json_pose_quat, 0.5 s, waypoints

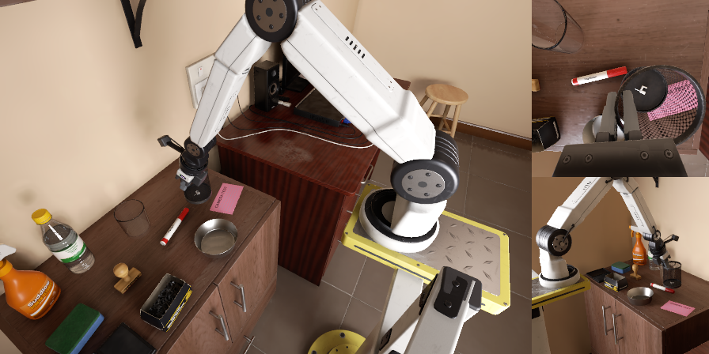R 628 51 146, 44 4 -90, 10 -100 0, 7. Camera 152 409 701, 37 -62 -69, -86 -51 0
{"arm": {"position": [0.628, 0.051, 0.146], "rotation": [0.011, -0.973, -0.047, -0.225], "gripper": 0.007}}

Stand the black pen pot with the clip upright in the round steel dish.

{"arm": {"position": [0.497, 0.125, 0.136], "rotation": [0.034, -0.962, -0.154, -0.223], "gripper": 0.000}}
